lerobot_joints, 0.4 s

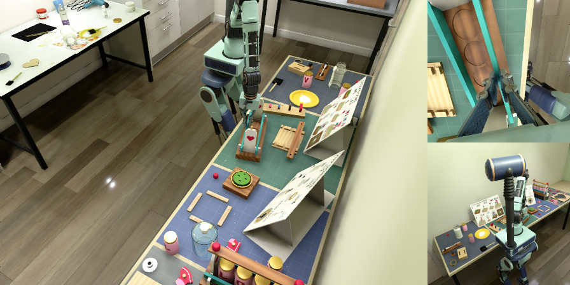R joints 58 38 5 122 -8 20 -152, 270 -322 74, 0 0 -100, -97 -26 0, 8. Torso joints 384. Base. Camera 707 -1482 1141, -34 63 -70, 87 49 1
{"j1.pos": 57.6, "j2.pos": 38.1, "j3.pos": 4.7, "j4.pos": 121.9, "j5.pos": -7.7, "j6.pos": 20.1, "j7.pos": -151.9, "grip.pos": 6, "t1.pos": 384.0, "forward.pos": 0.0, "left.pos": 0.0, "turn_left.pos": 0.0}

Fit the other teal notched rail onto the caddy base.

{"j1.pos": 56.8, "j2.pos": 38.1, "j3.pos": 4.1, "j4.pos": 122.1, "j5.pos": -8.0, "j6.pos": 19.9, "j7.pos": -151.2, "grip.pos": 14, "t1.pos": 383.6, "forward.pos": 0.0, "left.pos": 0.0, "turn_left.pos": 0.0}
